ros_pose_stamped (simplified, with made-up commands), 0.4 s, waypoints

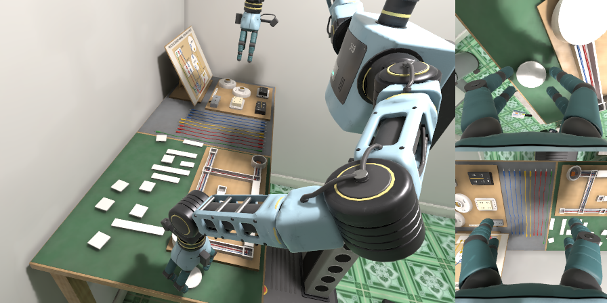R 390 -264 361, 0 0 -100, 0 100 0, 112, tips 19 -66 131, 19 66 131, -19 66 131, -19 -66 131. L 412 408 36, 0 0 -100, -51 -86 0, 54, tips 19 35 131, 19 -35 131, -19 -35 131, -19 35 131. Base. Camera 340 716 658, 6 -79 -62, -98 -15 10
right_pose: {position: {x: 0.3904, y: -0.2639, z: 0.3607}, orientation: {x: 0.000, y: -1.000, z: 0.000, w: 0.001}}
right_gripper: {position: 0.1117}
right_thumb: {thumb_x: 0.0186, thumb_y: -0.0659, thumb_z: 0.1312}
right_index: {index_x: 0.0186, index_y: 0.0657, index_z: 0.1312}
right_middle: {middle_x: -0.0186, middle_y: 0.0657, middle_z: 0.1312}
right_ring: {ring_x: -0.0186, ring_y: -0.0657, ring_z: 0.1312}
left_pose: {position: {x: 0.4120, y: 0.4077, z: 0.0355}, orientation: {x: 0.964, y: -0.267, z: -0.001, w: 0.000}}
left_gripper: {position: 0.0542}
left_thumb: {thumb_x: 0.0187, thumb_y: 0.0353, thumb_z: 0.1310}
left_index: {index_x: 0.0186, index_y: -0.0351, index_z: 0.1309}
left_middle: {middle_x: -0.0186, middle_y: -0.0353, middle_z: 0.1307}
left_ring: {ring_x: -0.0186, ring_y: 0.0349, ring_z: 0.1308}
base: {forward: 0.0000, left: 0.0000, turn_left: 0.000}

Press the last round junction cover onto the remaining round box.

right_pose: {position: {x: 0.3905, y: -0.2640, z: 0.3606}, orientation: {x: 0.000, y: -1.000, z: -0.001, w: 0.001}}
left_pose: {position: {x: 0.4119, y: 0.4073, z: 0.0134}, orientation: {x: 0.964, y: -0.267, z: 0.000, w: -0.001}}
left_gripper: {position: 0.0548}
left_thumb: {thumb_x: 0.0187, thumb_y: 0.0347, thumb_z: 0.1311}
left_index: {index_x: 0.0186, index_y: -0.0354, index_z: 0.1307}
left_middle: {middle_x: -0.0186, middle_y: -0.0348, middle_z: 0.1306}
left_ring: {ring_x: -0.0186, ring_y: 0.0354, ring_z: 0.1308}
base: {forward: 0.0000, left: 0.0001, turn_left: 0.000}
